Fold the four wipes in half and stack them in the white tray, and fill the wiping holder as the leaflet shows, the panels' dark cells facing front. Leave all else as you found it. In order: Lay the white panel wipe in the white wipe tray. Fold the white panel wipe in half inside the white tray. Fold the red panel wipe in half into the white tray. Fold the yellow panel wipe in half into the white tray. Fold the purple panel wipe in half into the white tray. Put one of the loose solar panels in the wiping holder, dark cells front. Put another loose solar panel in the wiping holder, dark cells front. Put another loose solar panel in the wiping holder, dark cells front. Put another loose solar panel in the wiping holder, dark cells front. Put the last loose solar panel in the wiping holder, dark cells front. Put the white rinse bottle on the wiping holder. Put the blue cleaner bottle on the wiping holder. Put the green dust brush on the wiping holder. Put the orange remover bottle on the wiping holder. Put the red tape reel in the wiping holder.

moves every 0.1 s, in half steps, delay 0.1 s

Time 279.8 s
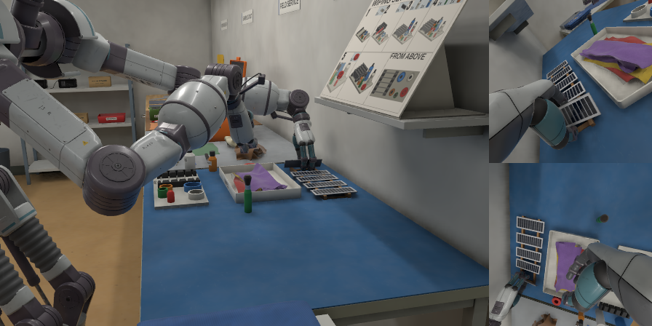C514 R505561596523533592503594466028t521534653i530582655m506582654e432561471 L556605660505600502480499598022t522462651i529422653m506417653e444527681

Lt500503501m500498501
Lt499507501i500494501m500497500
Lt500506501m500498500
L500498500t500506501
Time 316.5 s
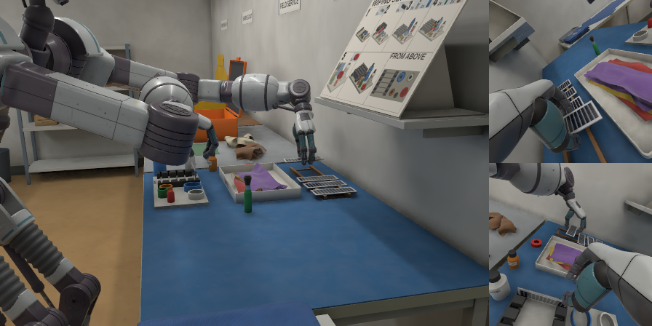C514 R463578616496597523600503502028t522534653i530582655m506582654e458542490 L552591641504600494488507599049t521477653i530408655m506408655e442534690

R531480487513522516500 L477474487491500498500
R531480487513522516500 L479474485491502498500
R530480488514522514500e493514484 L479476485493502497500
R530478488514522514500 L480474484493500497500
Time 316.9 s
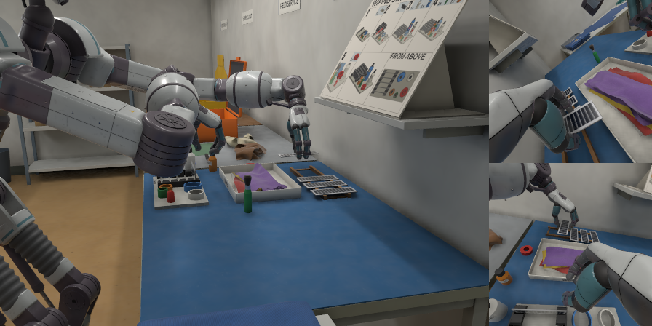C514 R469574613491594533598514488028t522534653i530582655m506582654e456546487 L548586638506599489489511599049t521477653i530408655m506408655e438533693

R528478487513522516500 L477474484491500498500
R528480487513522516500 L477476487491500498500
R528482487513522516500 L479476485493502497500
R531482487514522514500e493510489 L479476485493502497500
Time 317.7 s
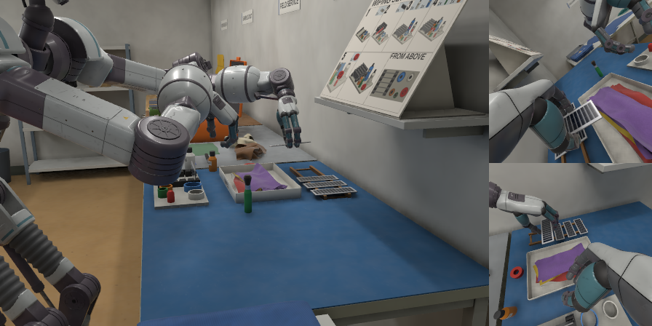C514 R482564609485581557583542463028t522534653i530582655m506582654e454547481 L539574630512597478490523597049t521477653i530408654m506408655e428530702

R528486487513522516500e492514491 L477480484493502497500
R528488487516522515500e497498485 L479480485490502497500
R528496487516522515500e502488476 L477488484491500498500
R531498487515522517500e498496480 L477492484493500497500
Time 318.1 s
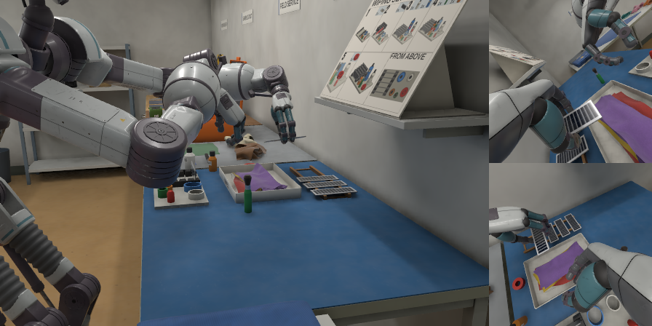C514 R487562607485574566572554456028t522534653i530582655m506582654e453549479 L535571627514595473491528596049t521477653i530408654m506408655e424529704

R530500485513524516500 L479490485493500497500
R528500487513524516500 L479492485491502495500
R528504487515522517500 L477494484491502495500
R530500488516522515500 L477492484493500497500
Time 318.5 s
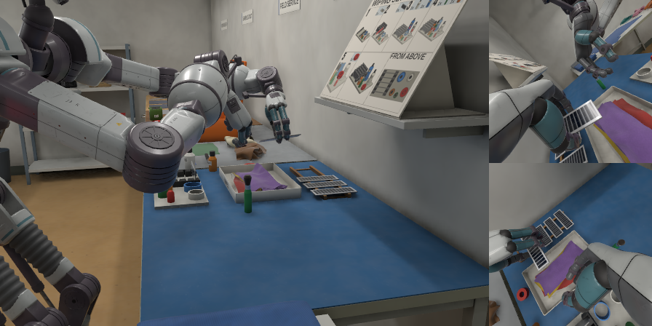C514 R494561604489565575557566451028t522534653i530582655m506582654e452550476 L530569624517593468493533594049t521477653i530408654m506408655e420529707

R528502487516524515500 L477492484491500498500
R528500487515524517500 L477492484491502498500e483488512
R528502487515524517500 L477492487493502497500e483488512
R527500489513522516500 L479490485491500495500
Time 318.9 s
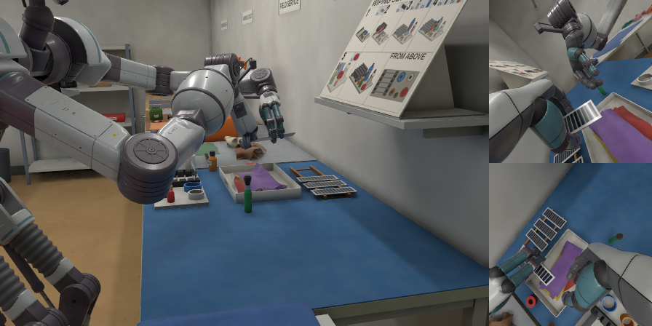C514 R501561601497554584537579451028t522534653i530582655m506582654e448557475 L525567620519591463494539592049t521477653i530408654m506408655e415526710

R527502489513522516500 L477494484493500497500
R526500490514522514500 L479492485493500497500
R522500489513520513500e493514497 L483494486493502497500
R516500493508514509500 L488498490
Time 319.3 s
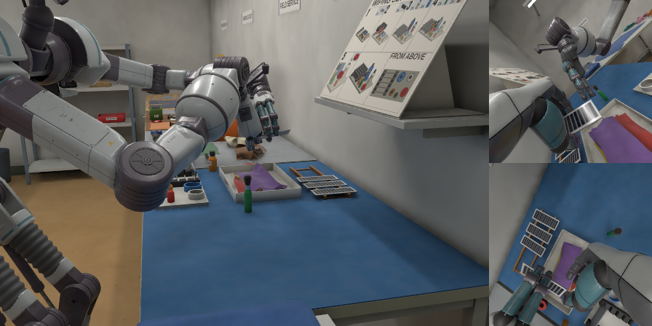C514 R506561600504546589522586455028t522534653i530582655m506582654e446561476 L521565617522588458495544590049t521477653i530408654m506408655e412525712

R508500496503508505500 L494498495497500500500
R503500500502502501500
hold
R500500500
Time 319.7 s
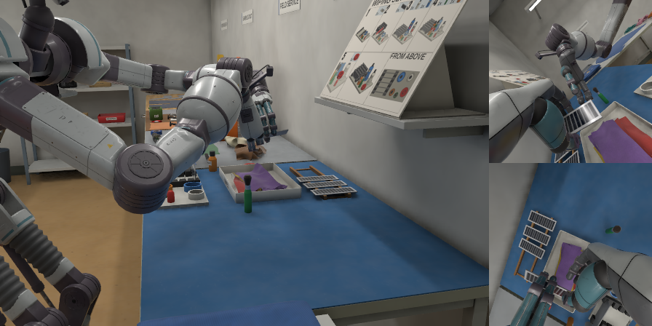C514 R508561599506543590517588456028t522534653i530582655m506582654e446562475 L520565616522588457495545589049t521477653i530408654m506408655e411525712

hold
R500504503
R501506508
R501510514500498497500
R502512517
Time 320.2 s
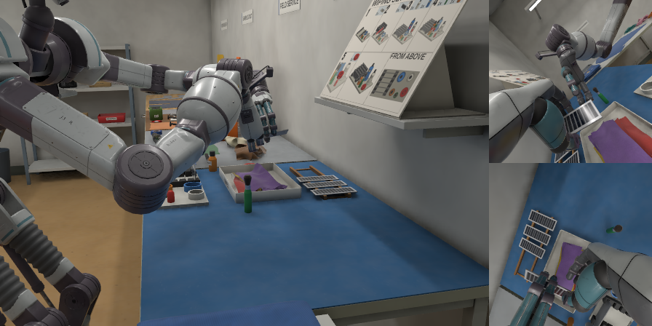C514 R508562600506543590518588456028t522534653i530582655m506582654e446562476 L520565616522588457495545589049t521477653i530408654m506408655e411525712

R502512517
R503510515501500498500
R501508514
R501506514
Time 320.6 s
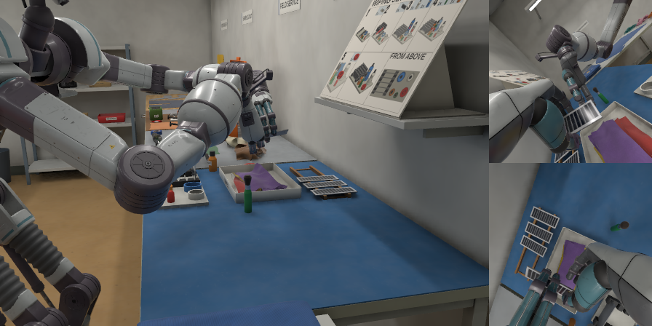C514 R508564604506543590519588457028t522534653i530582655m506582654e446563478 L520565616522588457495545589049t521477653i530408654m506408655e411525712

R501506514
R501508514
R501506511
R499504507
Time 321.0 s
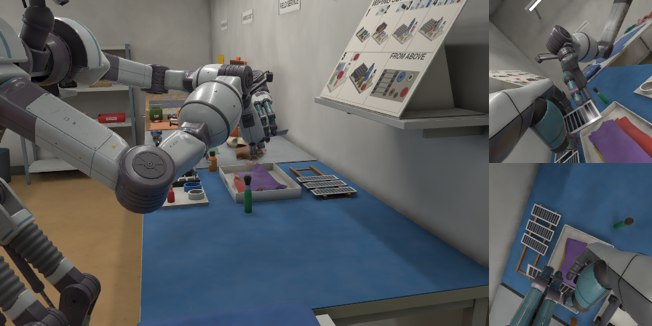C514 R509566607506543590519588457028t522534653i530582655m506582654e446564481 L520565616522588457495545589049t521477653i530408654m506408655e411525712

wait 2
R500500500
hold
Rt500502500i500497500m500499500
Rt500505500i500494500m500495500
Rt500505500i500494500
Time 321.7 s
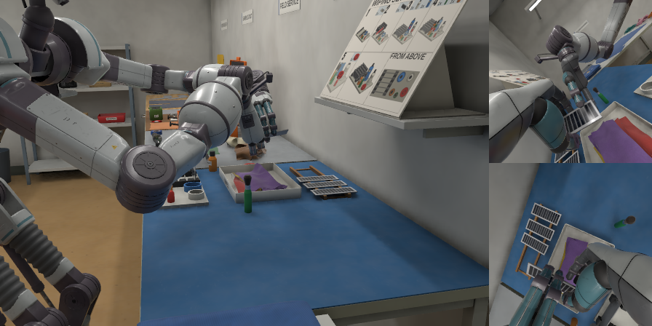C514 R509566607506543590519588457026t522535653i530580655m506581654e446564481 L520565616522588457495545589049t521477653i530408654m506408655e411525712

Rt500504500i500494500m500495500
Rt500504500i500494500m500495500
Rt500504500i500494500m500495500
Rt499504500i500493500m500495500
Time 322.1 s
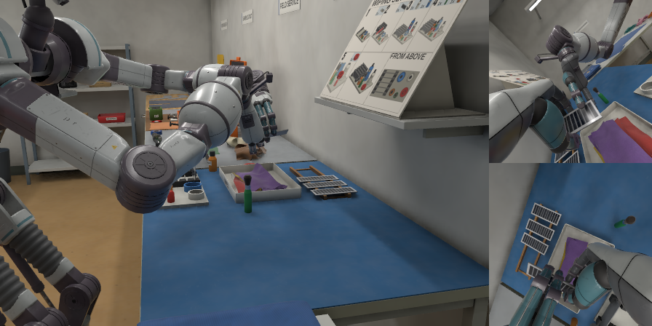C514 R509566607506543590519588457014t522540653i530573655m506575654e446564481 L520565616522588457495545589049t521477653i530408654m506408655e411525712

Rt499504500i500493500m500495500
Rt500504500m500495500
Rt500504500i500497499m500495500
Rt500502499i500496498m500499499
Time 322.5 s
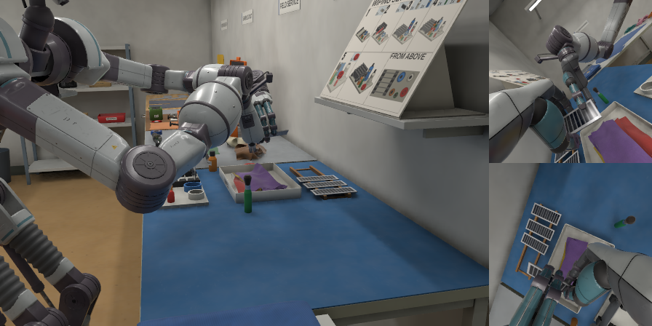C514 R509566607506543590519588457003t521544653i530566656m506569655e446564481 L520565616522588457495545589049t521477653i530408654m506408655e411525712

Rt501508497i500491497m500499499
Rt502514495i500487496m500497498
Rt502516494i499486495
Rt502516494m500496498
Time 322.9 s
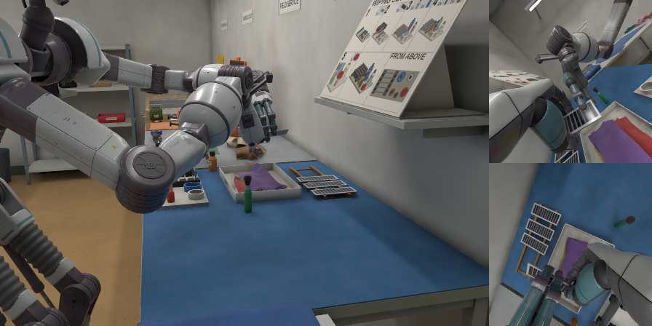C514 R509566607506543590519588457000t522546653i531564655m506566653e446564481 L520565616522588457495545589048t521477653i530408654m506408655e411525712

hold
Rt502516495
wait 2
Lt500497500i500502500
Lt501500500i500500501m500501500
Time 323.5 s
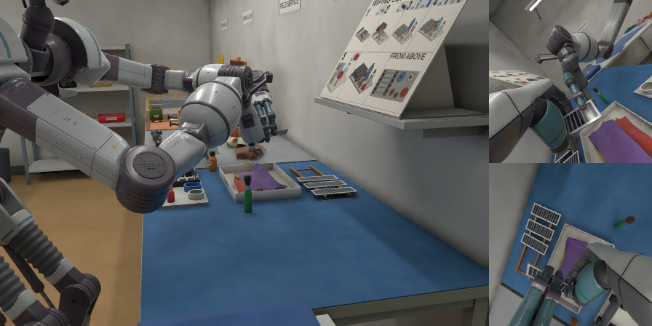C514 R509566607507543590519588457000t521546653i529564655m506565653e446564481 L520565616522588457495545589048t522477653i530408654m506408655e411525712

Lt500501500i500499500m500499500
hold
Lt500501500i500498499m500498500
Lt500502500i500498500m500498500
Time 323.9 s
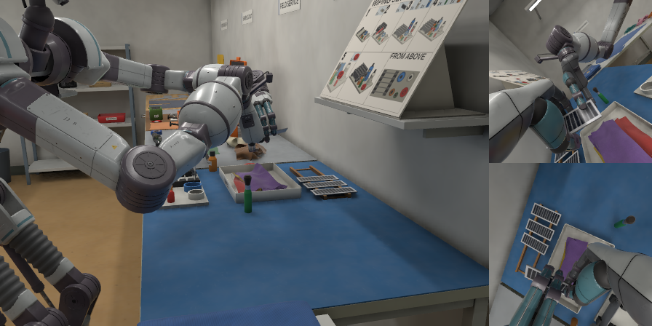C514 R508566607506543590519588457000t521546653i529564655m505566653e446564482 L520565616522588457495545589051t522478653i530407654m506407655e411525712

Lt500505500i500495500m500494500
Lt500506500i500494500m500493500
Li500495500m500495500
hold
hold
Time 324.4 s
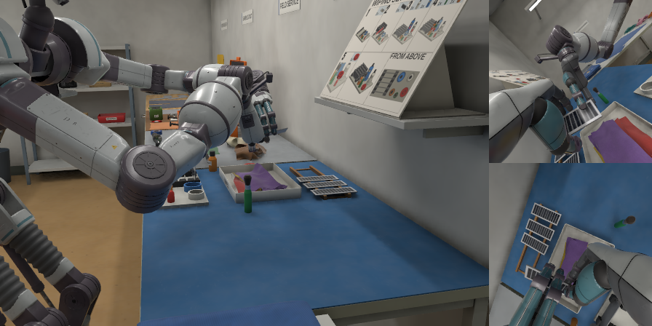C514 R509566607506543590519588457000t521546653i529564655m505566653e446564482 L520565616522588457495545589064t522484653i530400654m506400655e411525712

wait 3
L499492504
R501498498 L498484509
R500498497 L497472513
R498498496498500499500 L499468514
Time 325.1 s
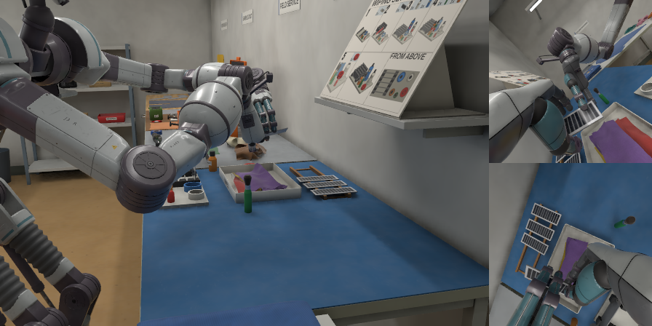C514 R509566607506543590519588457000t521546653i529564655m505566653e446564481 L519563617522588457495545589064t522484653i530400654m506400655e410524713

R491498498497496495500 L504474514
R486496501493490492500 L511486512503500503500
R477496502489484488500 L521500506506500502500
R471494505486480486500 L527510501507498503500
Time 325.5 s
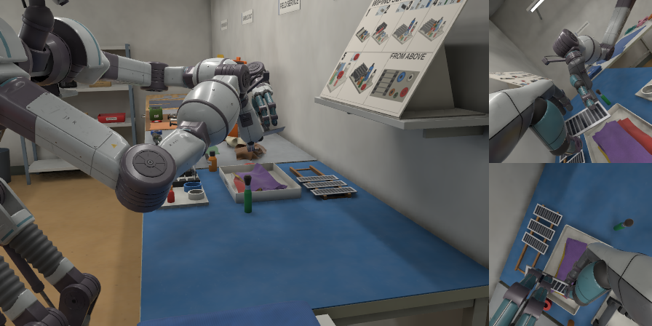C514 R505565607503547588527584454000t521546653i529564655m505566653e447562480 L521558620521589459495543590064t522484653i530400654m506400655e411524713

R467494506485478483500e512472492 L530516501509498505500
R465494508485478483500e513472493 L529516503509498505500
R467492506485478483500e514472496 L528514500507498503500
R467496506484478485500 L528516500507498503500
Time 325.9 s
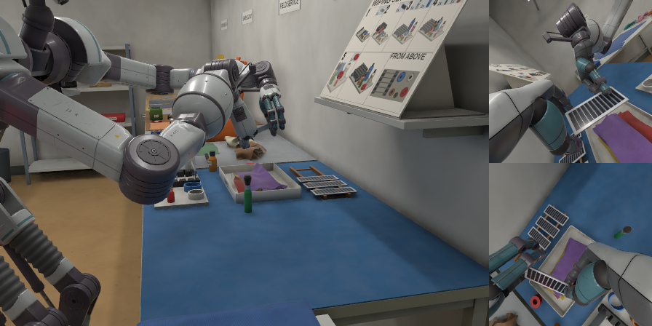C514 R499564608497555583543576451000t521546653i529564655m505566653e449558479 L527561620519591463492538592064t522484653i530400654m506400655e416526710

R467494506484478485500 L530514501509498505500
R465496508484478485500 L529516503509498505500
R465494508485478483500 L528516500509498502500e529502483
R465492508485476483500 L527516501509498502500
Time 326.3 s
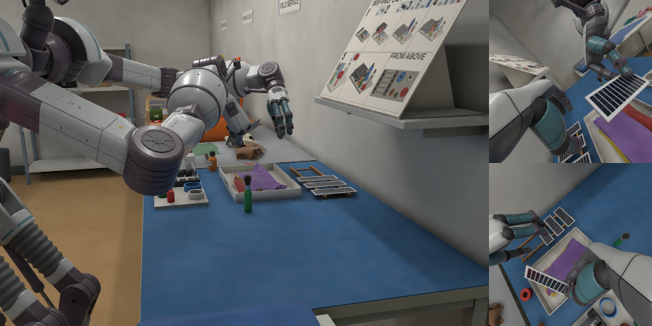C514 R491564609491567574561562451000t521546653i529564655m505566653e452551479 L534565621516594470490532594064t522484653i530400654m506400655e423529705

R464494507484478485500 L527514501509498505500
R465494508484478485500 L529514503509498505500
R465496508485478483500e515468504 L531514500507498503500
R465496508485478483500 L530516501507498503500
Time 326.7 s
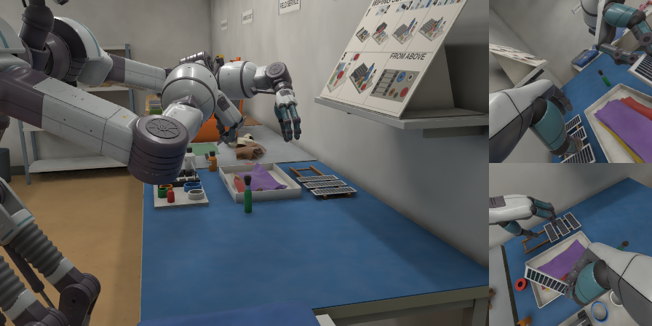C514 R483563610488576564576549456000t521546653i529564655m505566653e455545480 L540568621513596475488526596064t522484653i530400654m506400655e430530700

R465498508485478483500 L528518500509498505500
R464504507484478485500 L526520500510498503500
R464512507484478485500 L526522500509498502500
R465516508485478483500 L524524502506498502500
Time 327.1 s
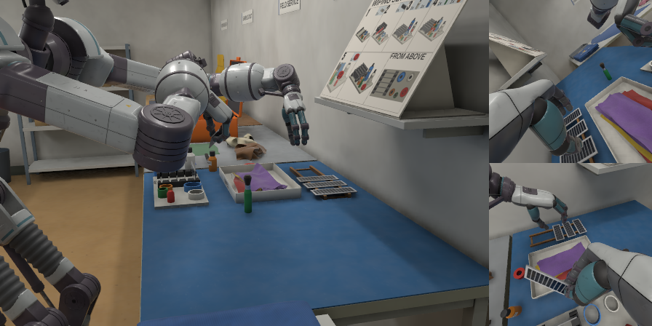C514 R476564611489583554586536463000t521546653i529564655m505566653e457541481 L545572621511598481486521597064t522484653i530400654m506400655e434531697

R464518509485478483500e509476508 L523526500506498502500
R462520508484478485500 L523526500507498503500
R462518508484478485500 L523524500507498503500
R462520508486478486500 L524526502507498503500
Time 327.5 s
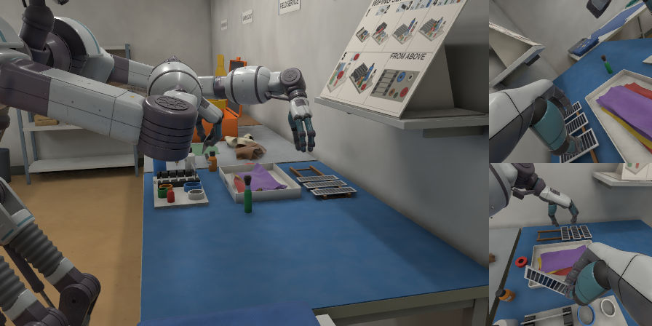C514 R468569613492591541595519476000t521546653i529564655m505566653e459536485 L550578622508599486484516598064t522484653i530400654m506400655e440533691

R464518507487478484500 L524526502507500503500
R464518507485478483500e509474518 L523526500507500503500e523498478
R462518508485478483500e511472522 L523524500507498503500
R462520508484478485500 L523524500507498501500
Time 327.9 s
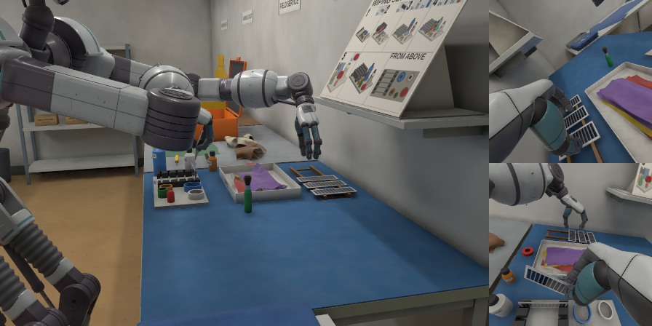C514 R460573614498595531599505491000t521546653i529564655m505566653e461531489 L555584622505599490483510598064t522484653i530400654m506400655e446533686

R461522507484478485500 L523528500506498502500
R462520508485478483500 L526524500506498502500
R464520507485478483500e501498527 L526524500507498503500
R464520507484478485500e496520527 L523526500509500502500
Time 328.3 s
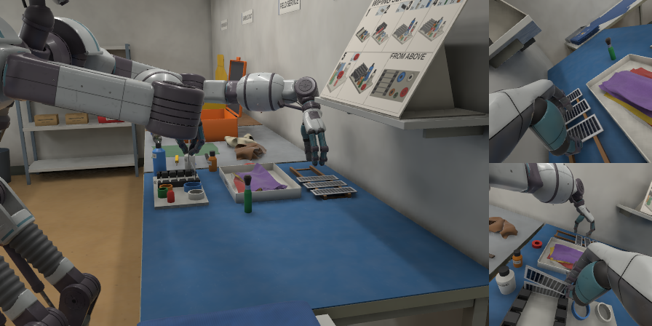C514 R453577615506598520599493507000t521546653i529564655m505566653e462528494 L560589623502600495482506598064t522484653i530400654m506400655e450535680

R469522506487482487500e494532521 L517524501507500501500
R481522505492488491500e493530512 L513520500504498501500
R492524504495494496500e491532505 L509516502
R500524503e488538498 L503516500
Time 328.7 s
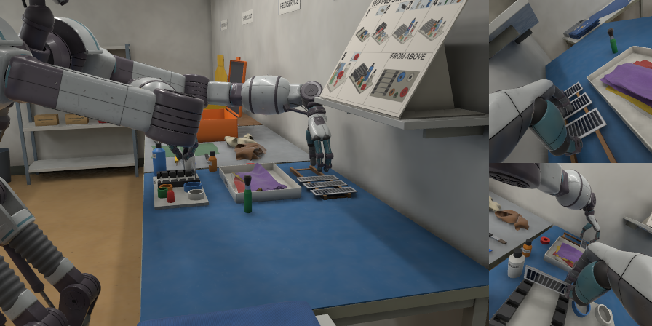C514 R448582616511599513598487517000t521546653i529564655m505566653e460535498 L563594623501600498481502598064t522484653i530400654m506400655e453535676

R504526501e486542491 L498518499
R507526501501500498500e486540491 L500516500
R504522501e486538491 L500512500
R502516501e487534494 L500510500
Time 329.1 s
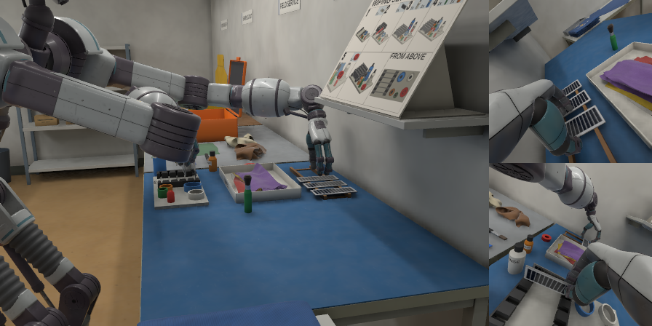C514 R449587616511598513598487518000t521546653i529564655m505566653e458543496 L563597623501600498481502598064t522484653i530400654m506400655e453537676

R502506501e493520497
L500502500
hold
hold
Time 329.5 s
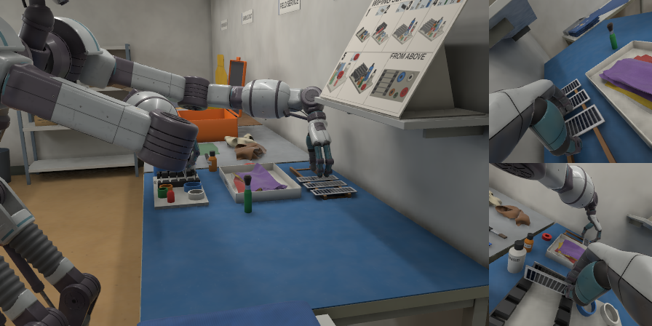C514 R450588616511598513598486517000t521546653i529564655m505566653e457546496 L563598623502600498481502598064t522484653i530400654m506400655e453537675

Re494512498
R500502500501502498500e490526497
R501504498503502497500e485532496
R500504497504502495500e487532494
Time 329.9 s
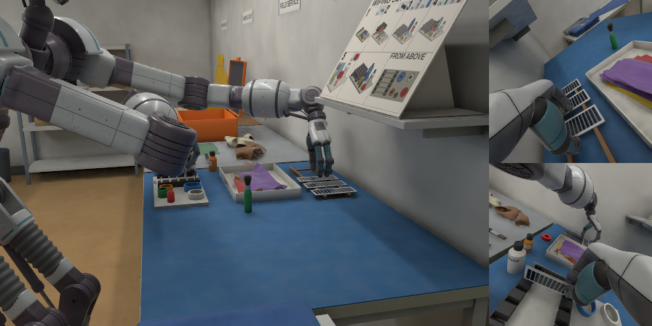C514 R450588616512598514598485517000t521546653i529564655m505566653e455550495 L563598623502600498481502598064t522484653i530400654m506400655e453537675

R500502497504504495500e490522497
R498504499504504495500
R500504500504502495500
R500504500503502497500
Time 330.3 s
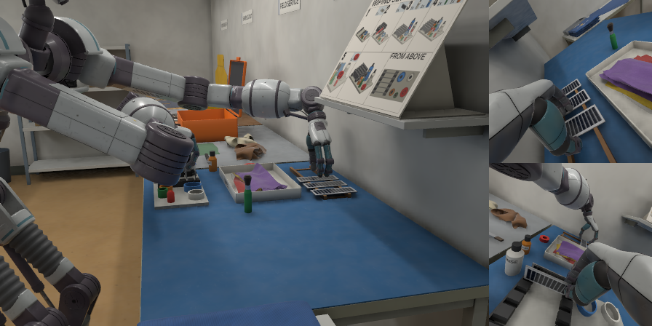C514 R450589616516597516597482514000t521546653i529564655m505566653e453553495 L563598623502600498481502598064t522484653i530400654m506400655e453537675

R501504498
R502504501
R502506501
R500508500
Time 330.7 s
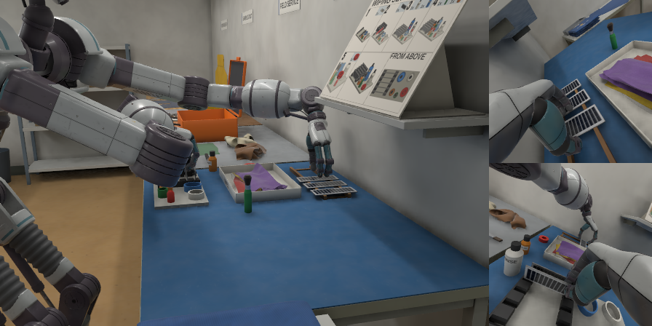C514 R450590616517597517597481513000t521546653i529564655m505566653e453554495 L563598623502600498481502598064t522484653i530400654m506400655e453537675

R500510500
R500510500
R500510500
R498510499
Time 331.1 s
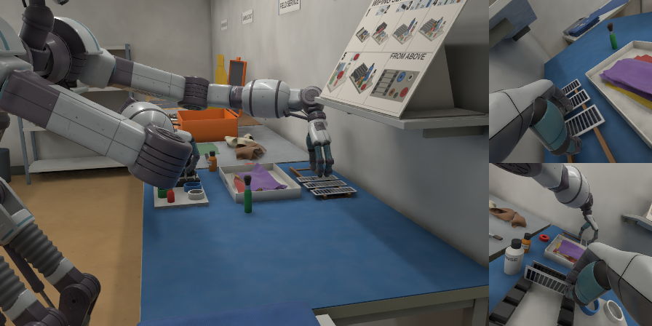C514 R450592616517597517597481513000t521546653i529564655m505566653e452555495 L563598623502600498481502598064t522484653i530400654m506400655e453537675

R498508499
R500506500
hold
hold
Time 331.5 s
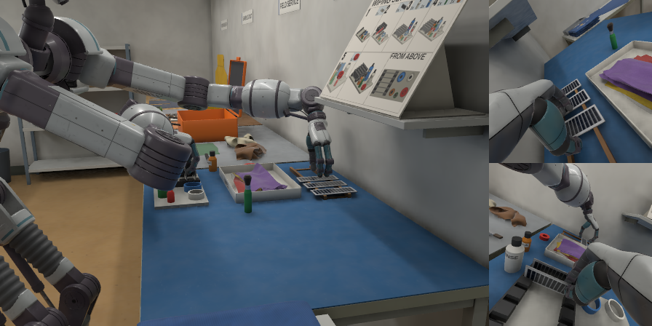C514 R450593616517597517597481513000t521547653i529564655m505566653e452556494 L563598623502600498481502598064t522484653i530400654m506400655e453537675

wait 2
R501502498500500503500
R503504500499500504500
R503504500499500504500
R503502503499500504500
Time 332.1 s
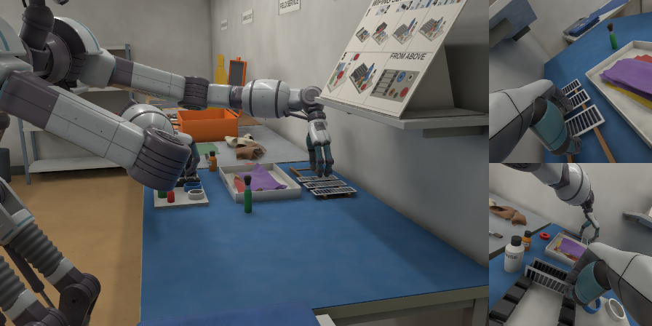C514 R450594616515598517598483513000t521546653i529564655m505566653e452556494 L563598623502600498481502598064t522484653i530400654m506400655e453537675

R504502501499500504500e503494500
R504502501499500504500
R504504501
hold
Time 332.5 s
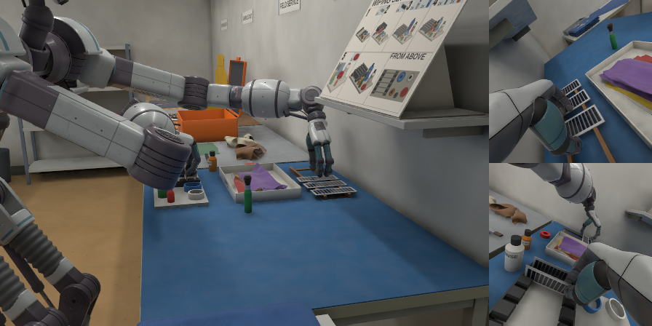C514 R450594616512598516598486513000t521546653i529564655m506565653e452555494 L563598623502600498481502598064t522484653i530400654m506400655e453537675

hold
Rt500494500i500500501m500501500
R503504500500500503500t501495499m500501500
Rt502496499
